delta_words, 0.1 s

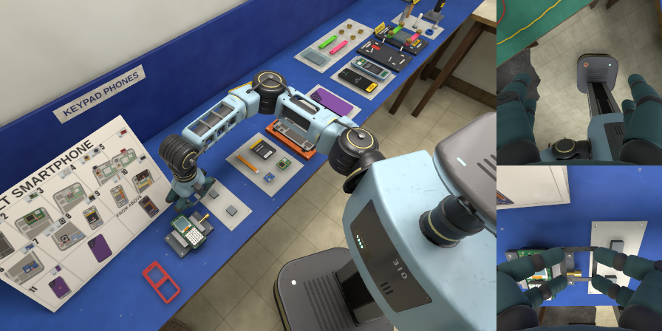R -147 737 382, 0 100 1, 69 -1 73, 27, tips 19 -22 109, 19 21 109, -19 22 109, -19 -21 109. L 100 476 -87, 0 100 0, -28 0 96, 112, tips 19 66 131, 19 -66 131, -19 -66 131, -19 66 131. Base. Camera 1600, 1 83 56, 100 -2 0

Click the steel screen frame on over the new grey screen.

R left 18 down 6 near 52 tipaway 0 close 15t500507496i500488493m500488493r500511494 L right 0 tipaway 0 B500500500
